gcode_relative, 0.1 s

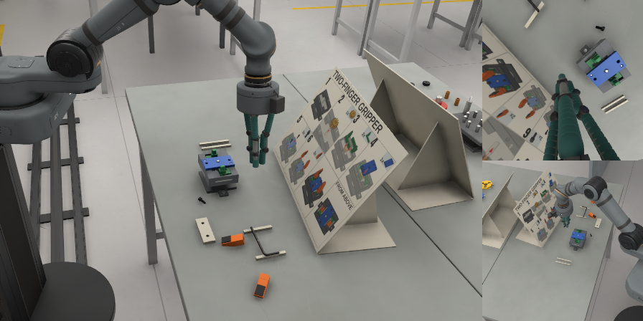R 655 -55 89, 6 -16 -99, -96 -28 -1, 13. Base. Camera 571 -1046 777, 4 82 -57, 100 -1 6

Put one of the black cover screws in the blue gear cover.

G91 G1 X-16.9 Y-13.7 Z3.9 A-6.2 B1.0 C5.9 S9.0
